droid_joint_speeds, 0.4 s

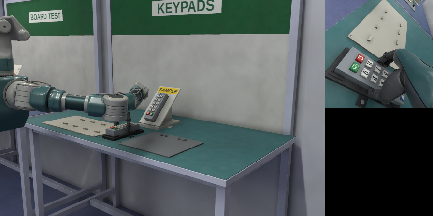R joints 77 57 -75 88 116 -75 -63, 529 -197 859, 0 1 -100, 1 100 1, 52, tips 15 13 124, 24 80 125, 7 80 125, -10 43 55, -22 42 51. Torso joints 575. Base. Camera -648 -1428 1300, 76 63 -20, 64 -77 0

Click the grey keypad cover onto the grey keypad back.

[0.06, 0.00, 0.04, 0.02, 0.01, -0.07, 0.06, 0.61, 0.000, 0.000, 0.000, 0.000, 0.000, 0.000, 0.000, 0.000, 0.000, 0.000, 0.000, 0.000, 0.000, 0.000, 0.000, 0.001, 0.000, 0.000, 0.000]
